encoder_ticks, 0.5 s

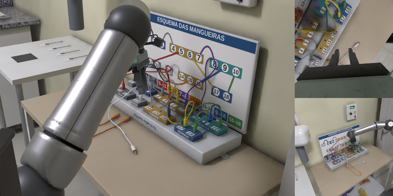R joints 37 45 46 73 -43 87 -67, 600 -164 177, -18 -22 -96, -97 22 13, 29. Torso joints 457. Base. Camera -427 -232 639, 90 5 -43, 6 -100 1
2468,2563,2577,2884,1554,3041,1286,29,457,0,0,2048

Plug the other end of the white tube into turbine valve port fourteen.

2343,2614,2434,2879,1635,3141,1808,29,458,0,0,2048
